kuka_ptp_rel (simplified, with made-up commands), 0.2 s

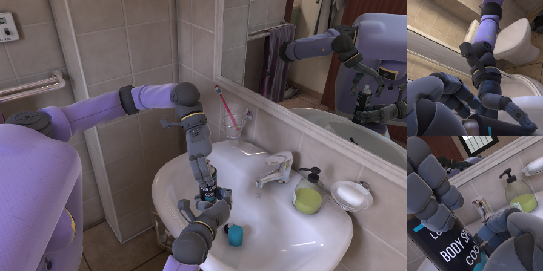R joints 71 9 -67 85 -123 27 -102, 562 167 935, -24 91 -33, 97 26 1, 39, tips 17 11 105, 26 66 107, 7 66 107. L joints 92 51 -60 105 102 -66 -42, 550 173 1011, 34 -12 -93, -2 99 -13, 61, tips 17 -2 106, 26 -79 107, 7 -79 107. Torso joints 229. Camera 524 -414 1531, 3 82 -57, 100 -3 1

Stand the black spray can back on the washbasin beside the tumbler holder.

R: GRIP(24.0)
L: PTP_REL {A1 -0.93, A2 0.01, A3 -0.18, A4 -0.14, A5 -0.45, A6 0.65, A7 -0.64}
L: GRIP(61.9)
